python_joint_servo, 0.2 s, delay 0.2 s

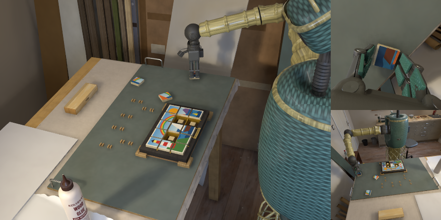R joints 118 79 50 99 -87 -77 -2, 651 -613 964, 0 0 -100, 35 -94 0, 60. Torso joints 717. Base. Camera 86 961 2073, 34 -70 -63, -92 -38 -8
arm.servo_j([2.057, 1.372, 0.872, 1.734, -1.514, -1.341, -0.036])
arm.gripper.move(0.060)
torso.move(0.717)
base.move(0.000, 0.000, 0.000)

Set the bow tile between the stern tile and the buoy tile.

arm.servo_j([2.049, 1.367, 0.865, 1.734, -1.517, -1.324, -0.032])
